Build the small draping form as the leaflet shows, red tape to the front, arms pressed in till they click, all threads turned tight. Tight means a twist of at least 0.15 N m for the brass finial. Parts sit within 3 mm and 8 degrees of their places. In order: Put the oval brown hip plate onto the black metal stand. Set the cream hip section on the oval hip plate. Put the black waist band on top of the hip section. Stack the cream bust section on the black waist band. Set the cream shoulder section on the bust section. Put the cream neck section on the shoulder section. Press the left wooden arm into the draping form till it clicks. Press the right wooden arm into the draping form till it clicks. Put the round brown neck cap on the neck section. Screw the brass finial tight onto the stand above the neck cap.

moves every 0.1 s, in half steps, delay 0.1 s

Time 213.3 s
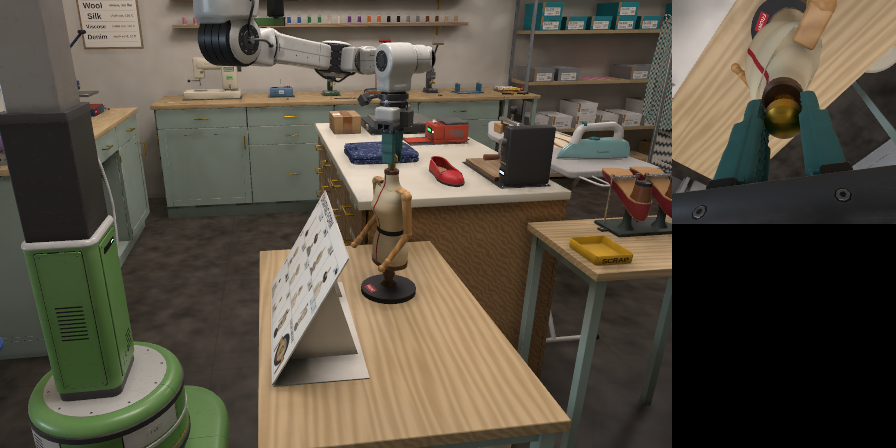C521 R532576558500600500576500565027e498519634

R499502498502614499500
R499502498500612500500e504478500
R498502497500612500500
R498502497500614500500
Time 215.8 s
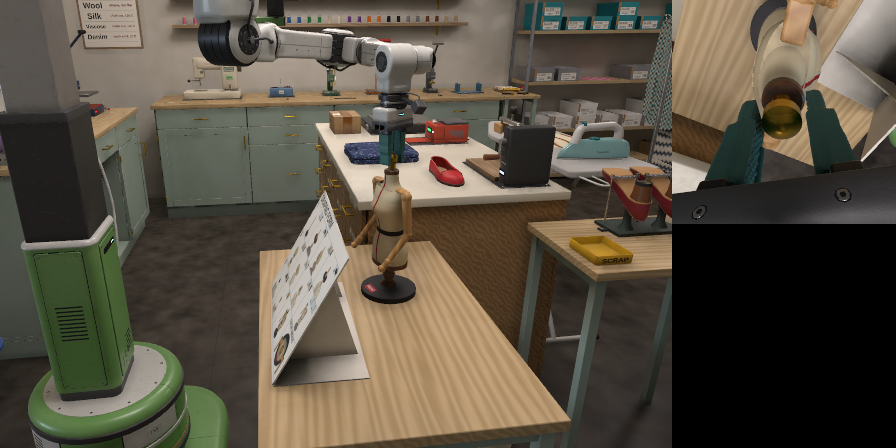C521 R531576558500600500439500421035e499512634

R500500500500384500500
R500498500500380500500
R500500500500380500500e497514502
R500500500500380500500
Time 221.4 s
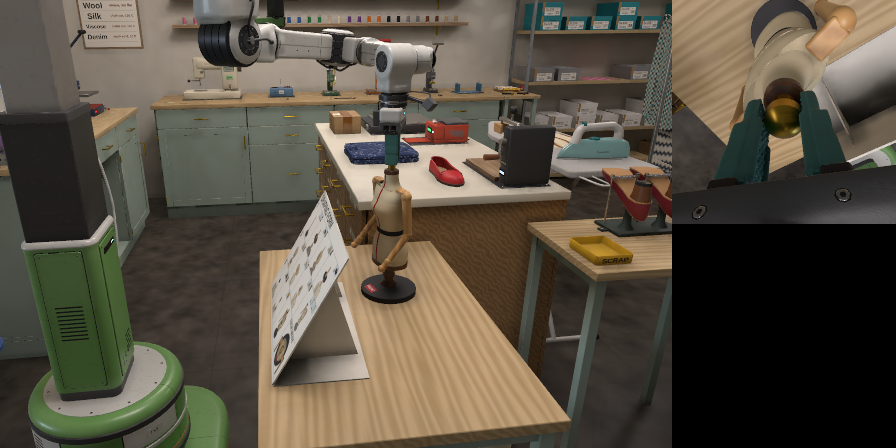C521 R532576558500600500453500412027e499512634

R497502499500572500500
hold
R497502499500504500500
hold
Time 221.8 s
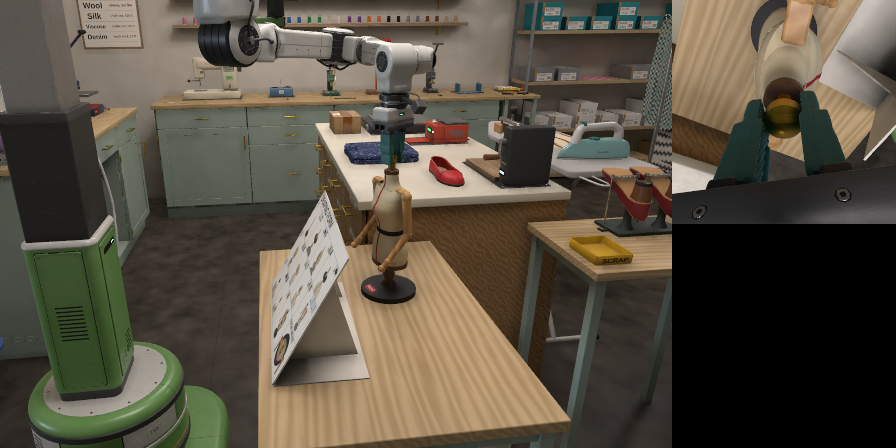C521 R532576558500600500428500431027e499511634

R497502499500500500510e499512498
R497502499500500500508
hold
hold
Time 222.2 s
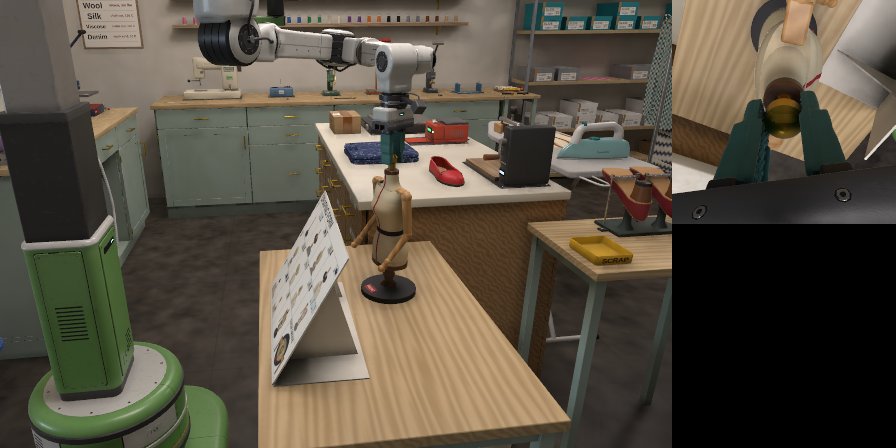C521 R532576558500600500427500431027e499512634

hold
hold
hold
hold
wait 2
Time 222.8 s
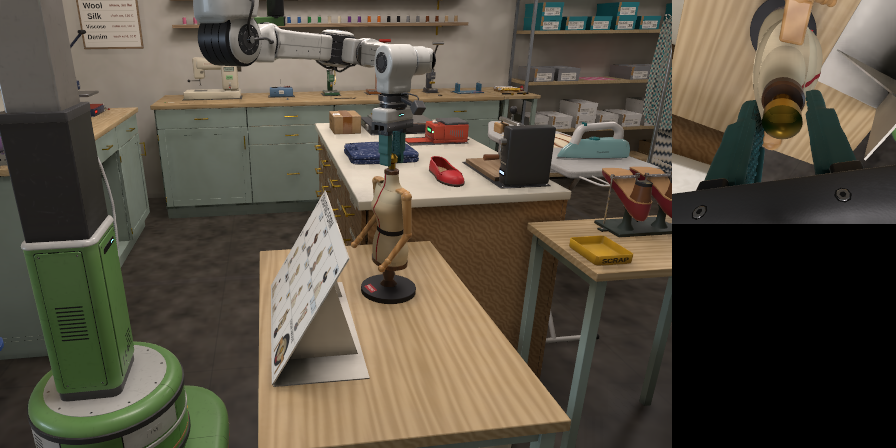C521 R531576558500600500428500431035e499513634

R500498500500492500500
R500498500500450500500
R500498500500406500500
R499500498500384500500e501514497
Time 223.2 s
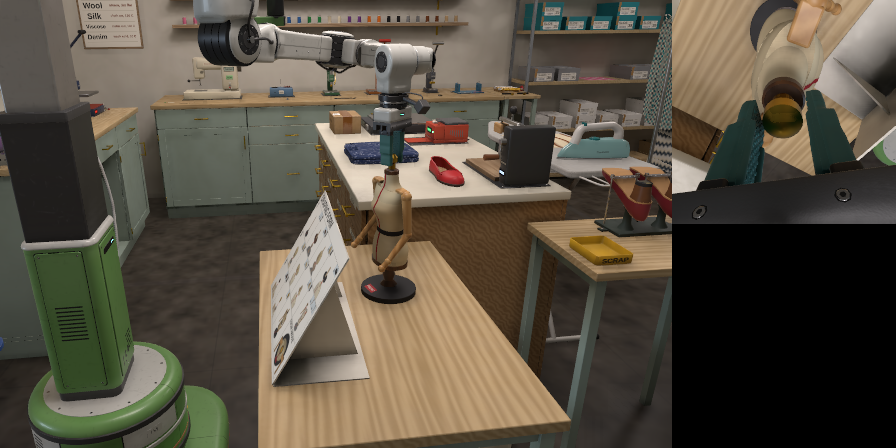C521 R531576558500600500456500410035e498515634

R499500498500380500500
R500500500500378500500
R500500500500378500500e497518499
R500500500500380500500
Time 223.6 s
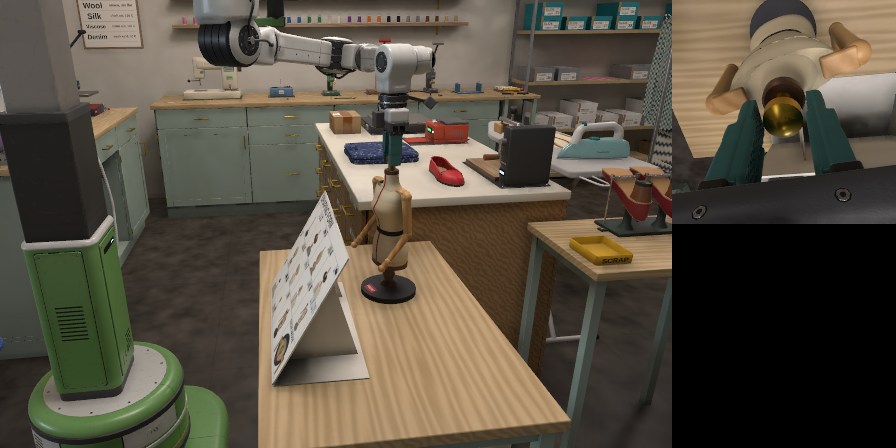C521 R531576558500600500552500415035e498518634

R500498500500380500500
R500500500500378500500e497518499
R500500500500378500500
R500500500500380500500
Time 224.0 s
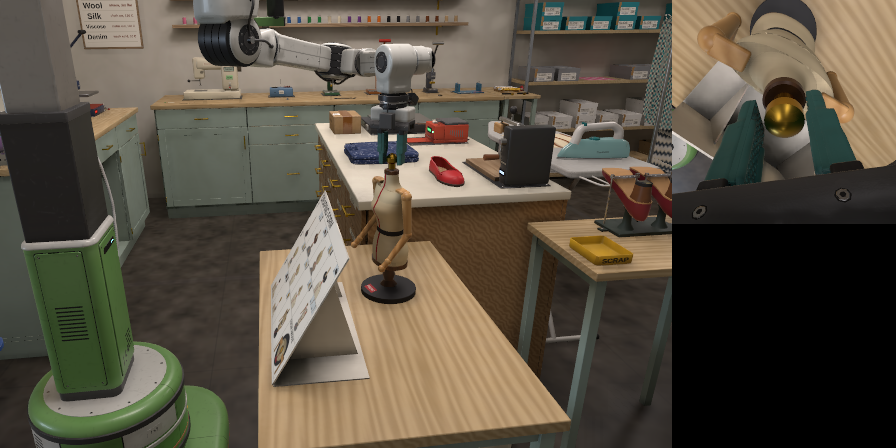C521 R532576558500600500597500476035e498523633

R499498498500380500500e498522497
R500498500500380500500
R500500500500380500500
R500500500500378500500e497526495
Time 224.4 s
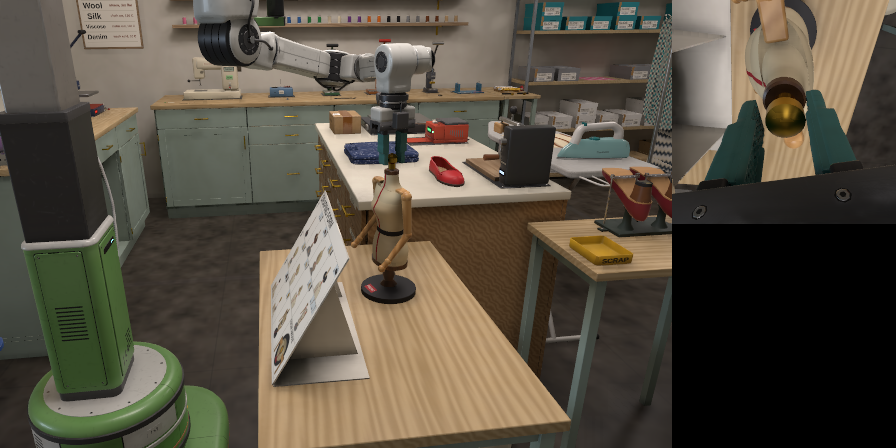C521 R531576558500600500573500569035e497528632

R499500498500378500500
R500500500500380500500
R500500500498380501500e495530492
R500498500500380500500
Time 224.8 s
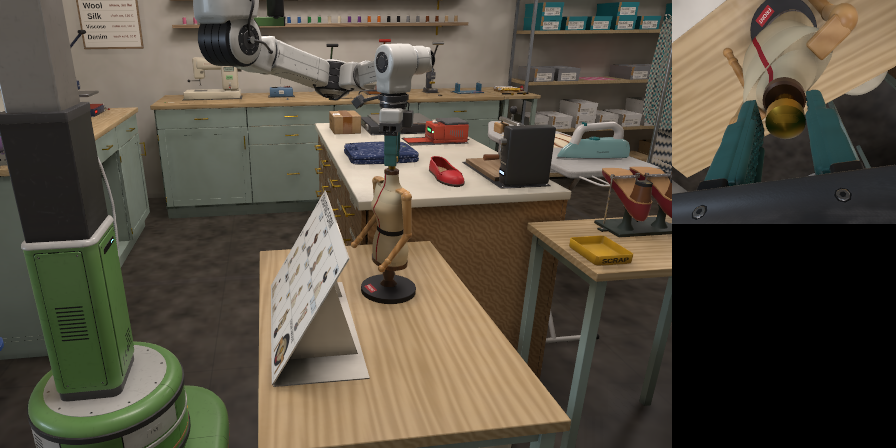C521 R531576558500600500503500600035e496535630

R500498500500380500500
R499500498500384500500e495534489
R500500500500388500500e497518495
R499500498500390500500e500500500
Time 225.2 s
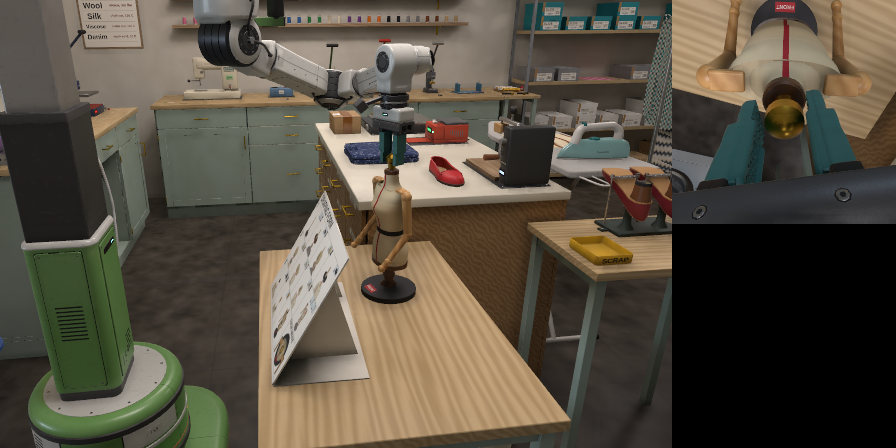C521 R531576558500600500427500568035e495540628

R499498498499390498500
R500498500500388500500e495524492
R500500500500384500465
R500500500500410500500
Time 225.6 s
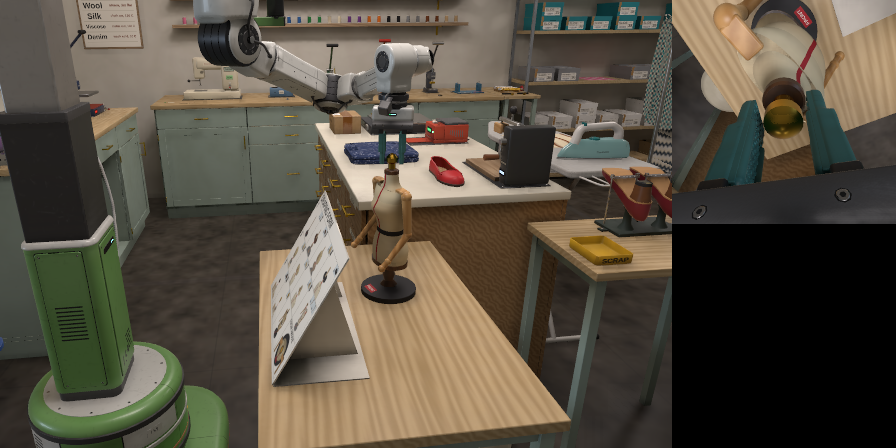C521 R532576558500600500400500491035e494545626

R500500500500458500500
R500500500500490500500
hold
hold
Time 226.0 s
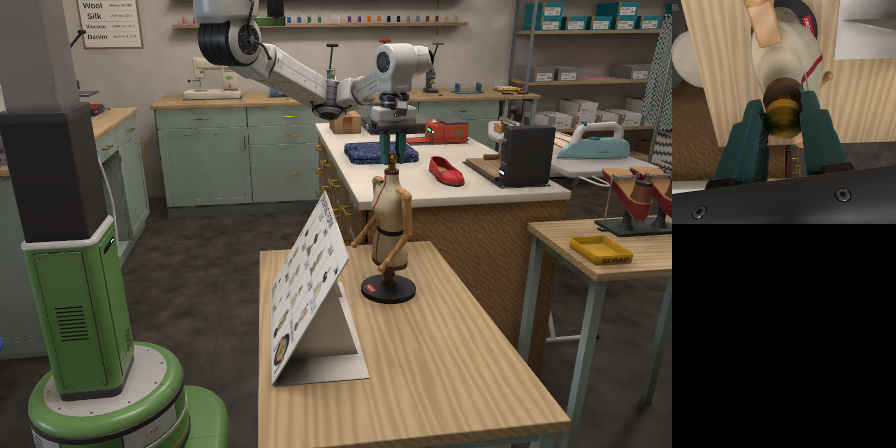C521 R532576558500600500404500473027e494547625

Re502492503
R499500498500532500500e509448525
R499500498500580500500e517388546
R498500501500610500500e516390537
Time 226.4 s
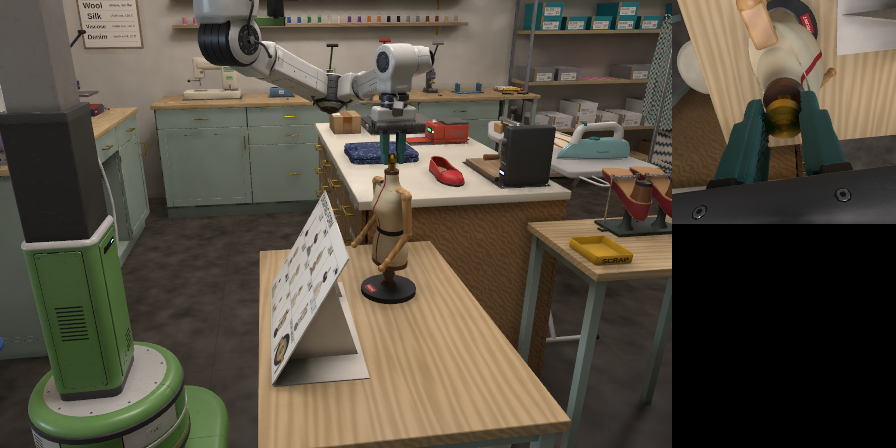C521 R532576558500600500400500499027e496535630

R498500501502618499500
R498500501502620499500e504468507
R499500498500622500500
R499500498500622500500e503474505
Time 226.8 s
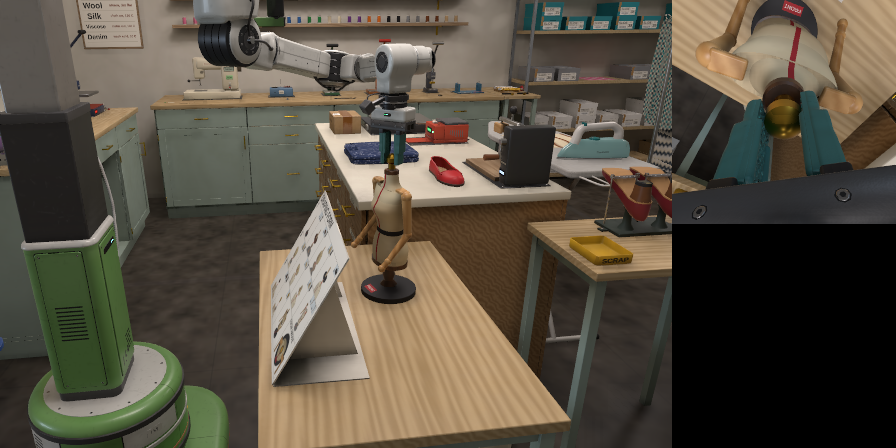C521 R531576558500600500445500584027e497525633

R499500498500620500500
R499500498500620500500e506472501
R499500498500622500500
R499500498500622500500
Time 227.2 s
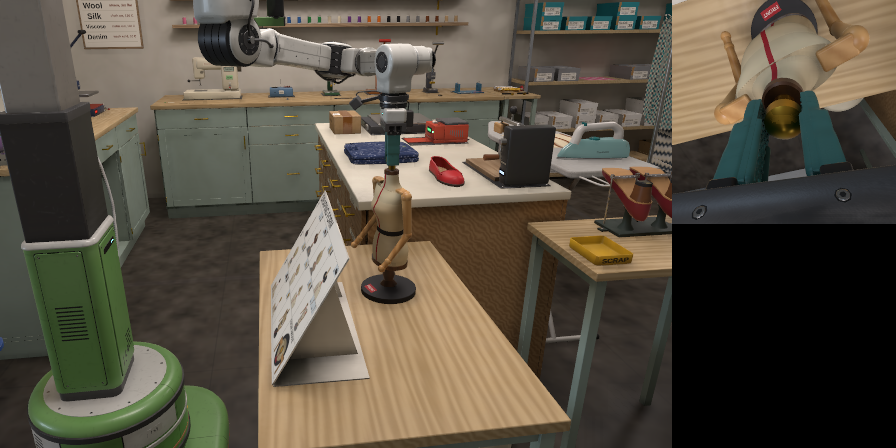C521 R531576558500600500530500595027e498520633

R499500498500620500500e504480500
R499500498500620500500
R499500498500622500500
R499500498500622500500e505482497
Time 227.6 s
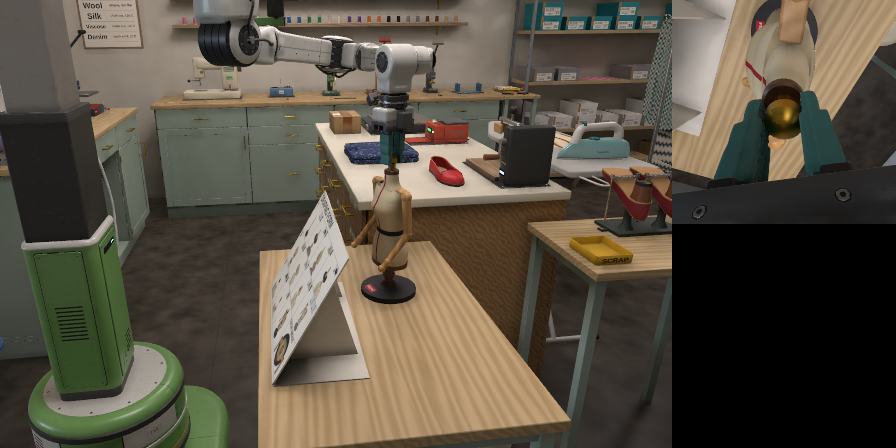C521 R532576558500600500593500536027e498516634

R498500497500622500500
R498500497500622500500e502500499
R498500497500620500500
R498500497500620500500
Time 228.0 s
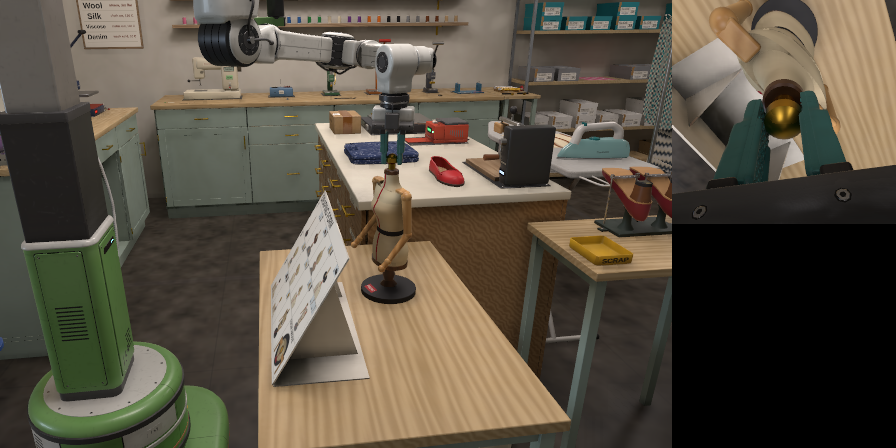C521 R532576558500600500592500461027e499514634

R498500497500622500500e503484501
R498500497500622500500
R498500497500622500500
R496500498500622500500
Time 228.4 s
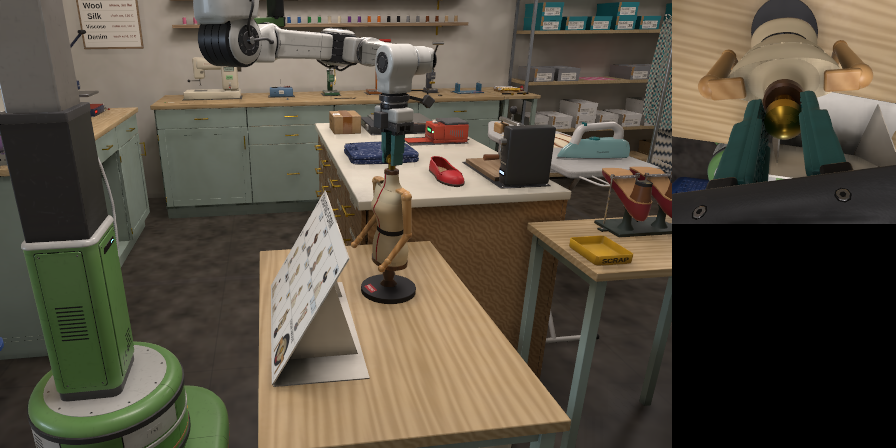C521 R532576558500600500527500404027e499512633

R496500498500620500500
R496500498500620500500
R497500499500620500500e498504501
R497500499500590500500
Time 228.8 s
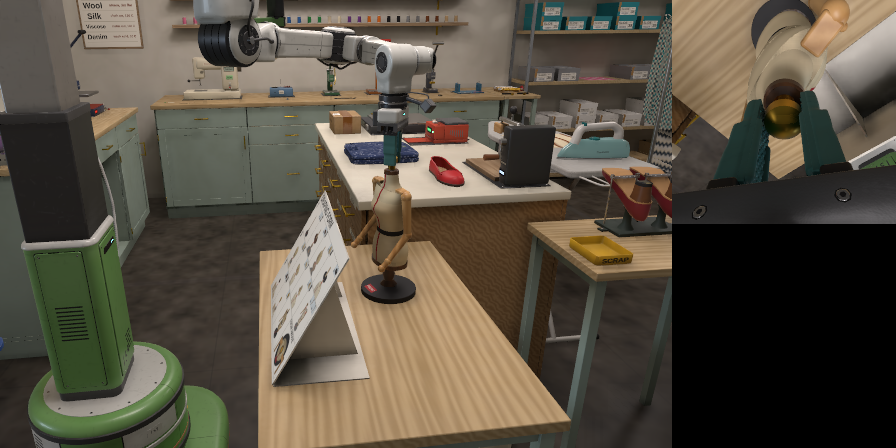C521 R532576558500600500435500424027e499511634

R497500499500544500500
hold
hold
R497500499500498500510
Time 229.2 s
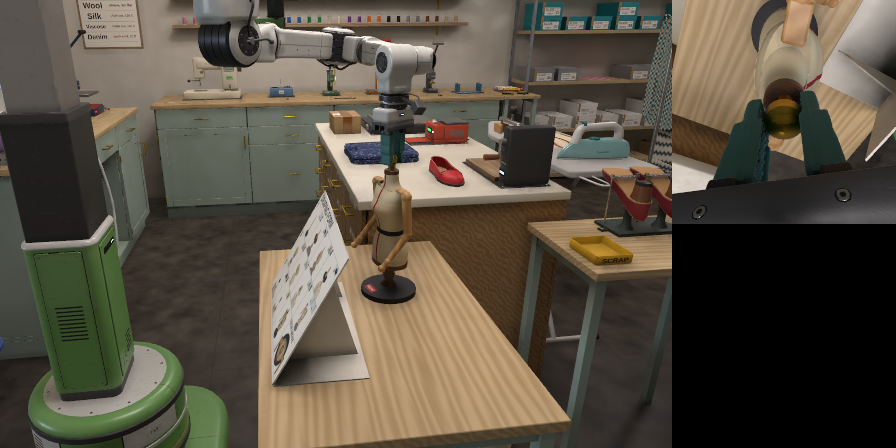C521 R532576558500600500428500431027e499511634

R497500499500498500508
hold
hold
hold
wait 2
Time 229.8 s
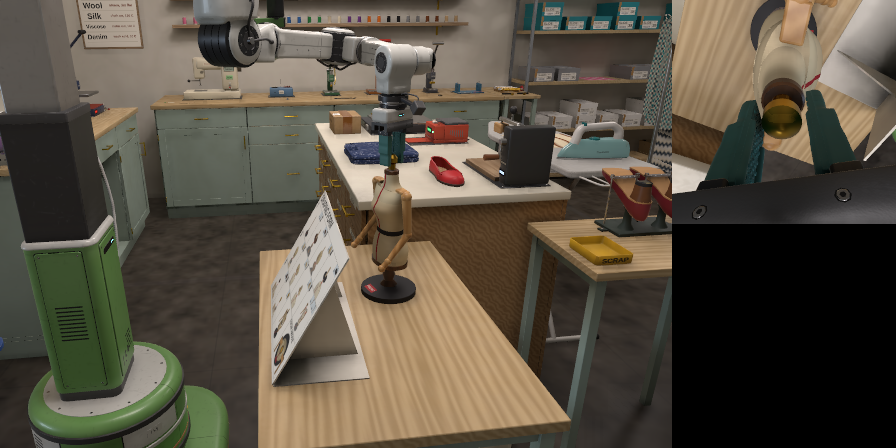C521 R531576558500600500428500431035e499511634

R500500500500470500500
R500500500500422500500
R500500500500390500500
R499498498500380500500
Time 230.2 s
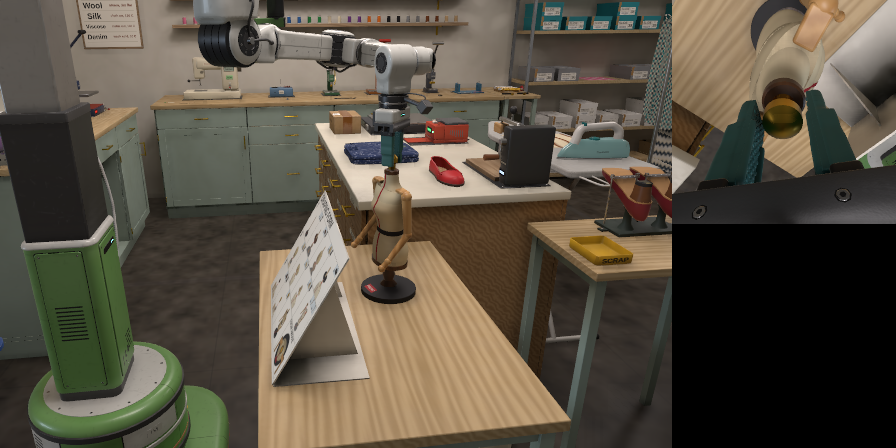C521 R531576558500600500479500402035e499514634

R500498500500378500500
R500500500500378500500e497518499
R500500500500380500500
R499500498500380500500
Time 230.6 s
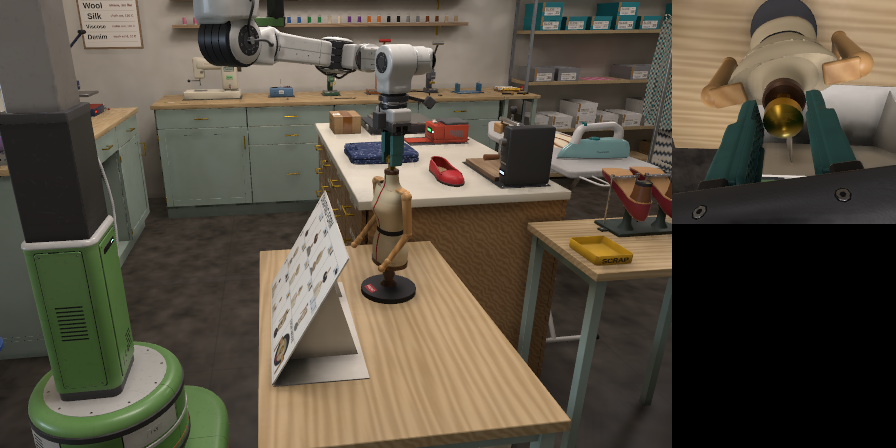C521 R531576558500600500554500416035e498518633

R500500500500380500500e497518499
R500498500500378500500
R500498500500378500500
R500500500500380500500e496522498
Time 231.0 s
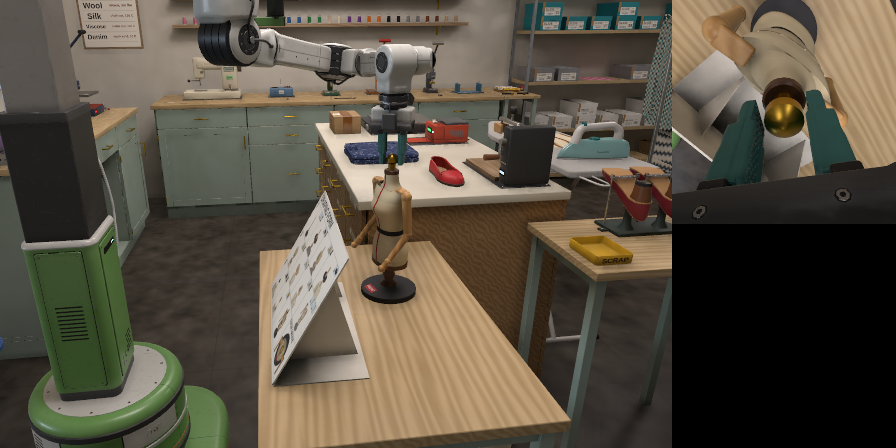C521 R532576558500600500599500489035e498523633

R500500500500380500500
R500498500500380500500
R497500499500378500500e497526495
R499500498500378500500
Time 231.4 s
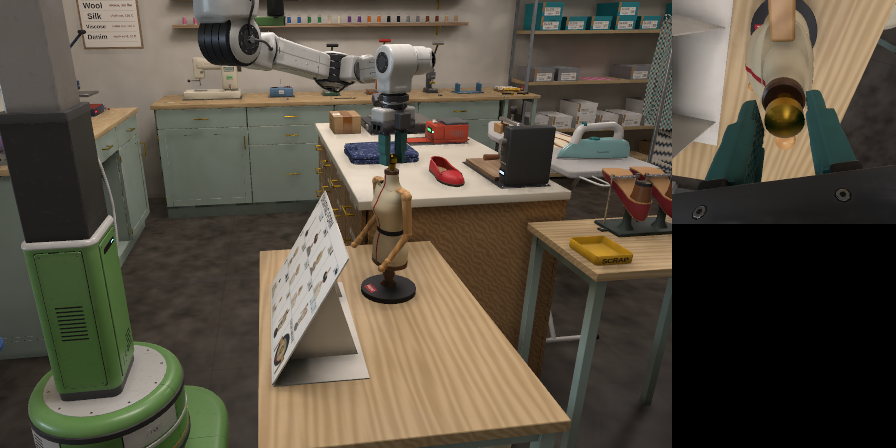C521 R531576558500600500571500570035e497529632

R500500500500380500500
R500500500500380500500e496528493
R500498500500380500500
R500498500500380500500
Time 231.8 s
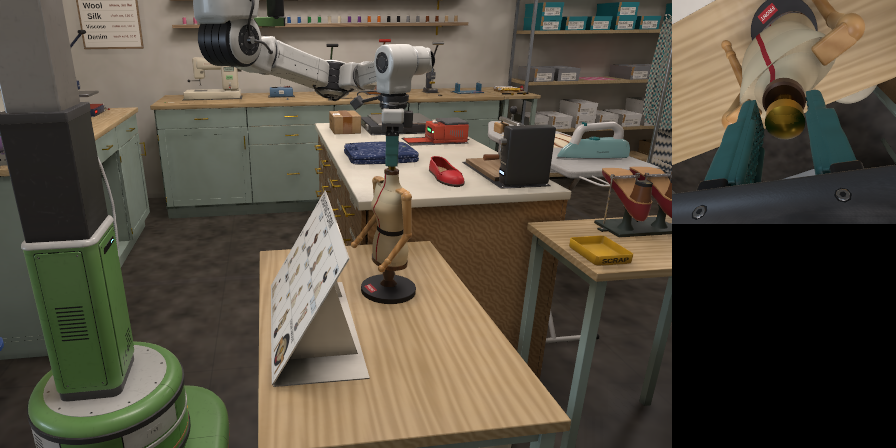C521 R531576558500600500490500600035e496535630

R500500500500378500500e495532489
R499500498500378500500
R499500498500382500500e497516495
R500500500500388500500e498502501
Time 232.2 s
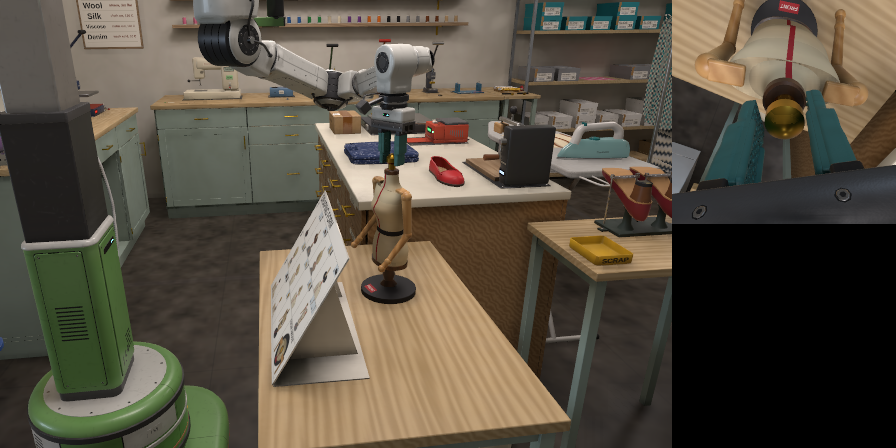C521 R531576558500600500411500546035e495541628

R501498502500388500500
R500498500499384498500e494530487
R499500498500402500465
R498500501500448500500
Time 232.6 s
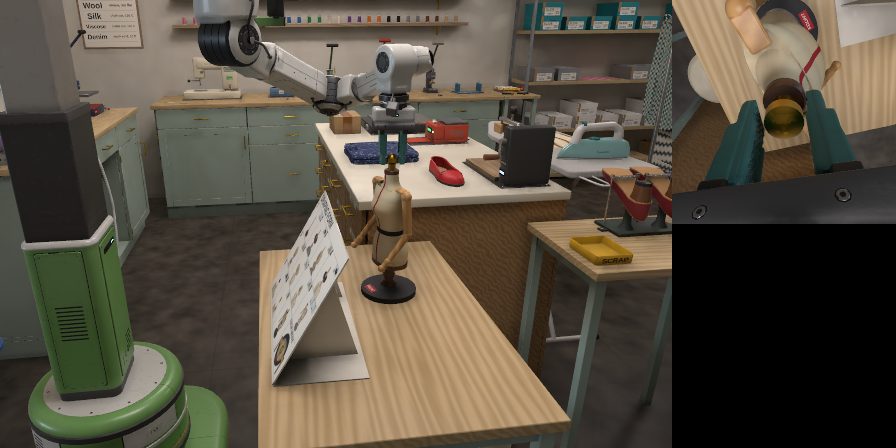C521 R531576558500600500403500475035e494546626

R500500500
hold
hold
hold
